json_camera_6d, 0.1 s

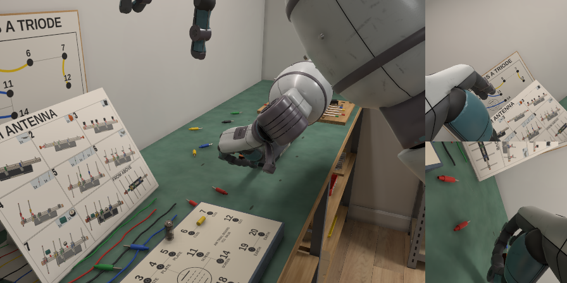R 81 55 1027, 21 48 85, -91 -22 35, 0, tips 27 49 132, 30 64 135, 9 56 79. L -71 -179 580, -34 75 57, 72 59 -35, 119, tips 21 14 152, 30 -130 154, 6 -130 154. Base. Camera 498, 0 -93 -37
{"right": {"position": [0.081, 0.055, 1.027], "rotation": [-0.360, 0.847, -0.391, -0.909, -0.222, 0.354], "gripper": 0.000, "thumb": [0.027, 0.049, 0.132], "index": [0.030, 0.064, 0.135], "middle": [0.009, 0.056, 0.079]}, "left": {"position": [-0.071, -0.179, 0.580], "rotation": [0.600, -0.291, 0.745, 0.724, 0.593, -0.352], "gripper": 0.119, "thumb": [0.021, 0.014, 0.152], "index": [0.030, -0.130, 0.154], "middle": [0.006, -0.130, 0.154]}, "base": [0.000, 0.000, 0.000]}

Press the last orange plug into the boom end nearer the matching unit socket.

{"right": {"position": [0.085, 0.055, 1.032], "rotation": [-0.362, 0.846, -0.391, -0.907, -0.223, 0.357], "gripper": 0.001, "thumb": [0.026, 0.062, 0.126], "index": [0.030, 0.052, 0.127], "middle": [0.009, 0.056, 0.079]}, "left": {"position": [-0.071, -0.180, 0.581], "rotation": [0.600, -0.290, 0.745, 0.724, 0.593, -0.352], "gripper": 0.119, "thumb": [0.021, 0.013, 0.152], "index": [0.030, -0.130, 0.154], "middle": [0.006, -0.130, 0.154]}, "base": [0.000, 0.000, 0.000]}
